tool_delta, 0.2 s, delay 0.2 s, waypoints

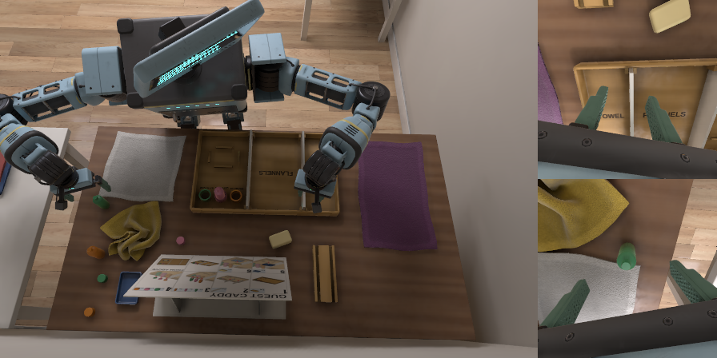R -575 1040 392, 3 100 2, -96 3 -28, 110. L 142 995 369, 0 100 1, -96 -1 28, 52. Base. Camera 1157, 1 92 39, 100 -1 0

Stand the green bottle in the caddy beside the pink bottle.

R505491500497501495500 L500500499 B500500500
